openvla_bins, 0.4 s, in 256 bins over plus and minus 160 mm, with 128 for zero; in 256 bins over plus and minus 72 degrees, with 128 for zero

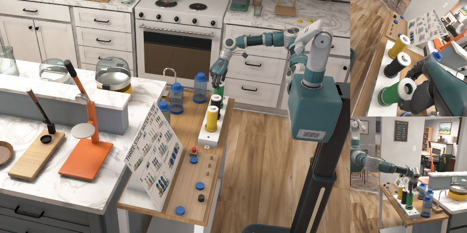R 238 -174 2127, -3 79 61, -57 49 -66, 46, tips 15 14 125, 24 75 125, 6 75 125, -10 42 56, -22 41 51. Base. Camera 2185, 2 -80 -60

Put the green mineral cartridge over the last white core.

128 128 129 128 128 128 83 128 128 128 128 128 128 128 128 128 128 128 128 128 128 128 128 128 128
